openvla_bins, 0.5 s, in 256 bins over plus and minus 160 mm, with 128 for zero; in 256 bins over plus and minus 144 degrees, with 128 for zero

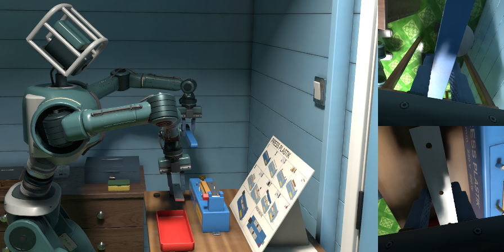R -42 228 1837, 10 97 21, 99 -12 10, 31. L -3 33 2245, -1 98 21, 99 -1 12, 25. Base. Camera 1477, 2 -98 -21

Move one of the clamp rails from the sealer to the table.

123 163 137 128 128 128 52 128 128 128 128 128 128 0 128 128 128
